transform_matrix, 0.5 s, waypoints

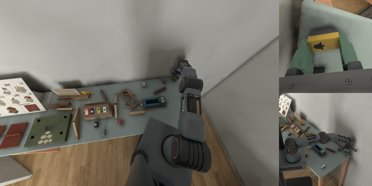R 677 103 34, -1 0 -100, -51 -86 1, 43. Base. Head 24 61. Camera 1 193 775, 45 20 -87, 40 -92 0
matrix: 0.857 -0.515 -0.010 0.677 -0.515 -0.857 -0.004 0.103 -0.006 0.008 -1.000 0.034; gripper: 0.043
base: 0.000 0.000 0.000
head: 0.411 1.058

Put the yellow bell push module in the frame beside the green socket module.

matrix: 0.857 -0.515 -0.009 0.651 -0.515 -0.857 -0.003 0.114 -0.006 0.007 -1.000 0.084; gripper: 0.033
